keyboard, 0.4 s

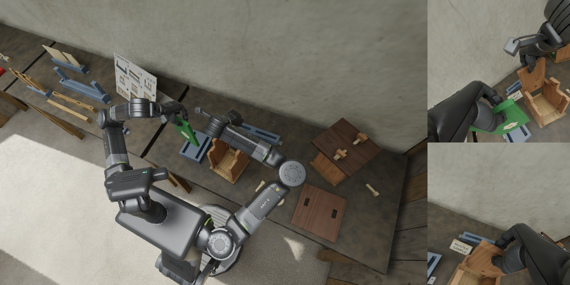R -43 888 537, -8 99 13, 65 -4 76, 8, tips 14 32 125, 22 55 126, 6 56 126, -10 43 56, -22 42 51. L -243 819 526, 15 98 -11, -60 0 -80, 8, tips 15 -33 124, 23 -56 126, 6 -57 125, -10 -43 56, -22 -42 51. Base. Camera 1251, -12 89 45, 99 13 0

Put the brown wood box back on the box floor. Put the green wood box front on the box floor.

R> a1 f70 w1 x8 L> x8 index 1 -1 1
